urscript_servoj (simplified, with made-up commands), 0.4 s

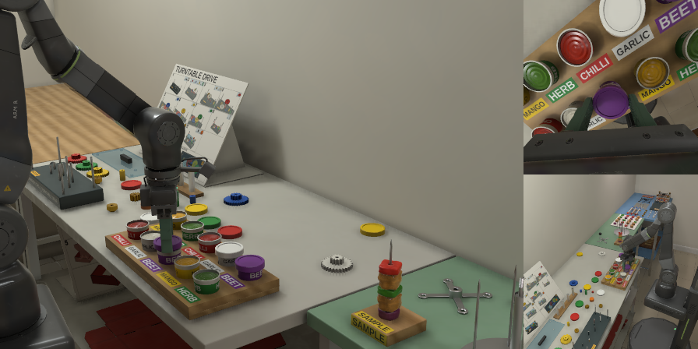R joints -8 19 114 0 47 29, 385 -18 72, 0 0 -100, -36 -93 0, 56. Torso joints 433. Base. Camera -24 -1276 629, 42 85 -31, 89 -45 -2
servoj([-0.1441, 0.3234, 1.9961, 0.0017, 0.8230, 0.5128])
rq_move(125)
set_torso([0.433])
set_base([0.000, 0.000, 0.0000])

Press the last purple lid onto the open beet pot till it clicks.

servoj([-0.1425, 0.3599, 2.0133, 0.0027, 0.7681, 0.5104])
rq_move(150)
set_base([0.000, 0.000, 0.0001])
